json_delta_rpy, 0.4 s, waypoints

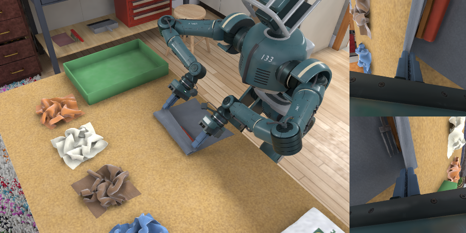R 440 -158 36, 75 0 -66, 66 0 75, 2. L 451 95 37, 75 0 -66, -66 0 -75, 2. Base. Camera 960 788 999, -37 -62 -69, -86 51 1

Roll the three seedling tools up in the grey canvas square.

{"right": {"position": {"x": -26.2, "y": -1.2, "z": -6.5}, "rotation": {"roll": -0.6, "pitch": 8.6, "yaw": -0.3}, "grip": 0.03}, "left": {"position": {"x": -26.3, "y": 0.4, "z": -6.6}, "rotation": {"roll": 0.2, "pitch": 9.0, "yaw": 0.0}, "grip": 0.03}, "base": {"forward": -0.1, "left": 0.1, "turn_left": 0.0}}
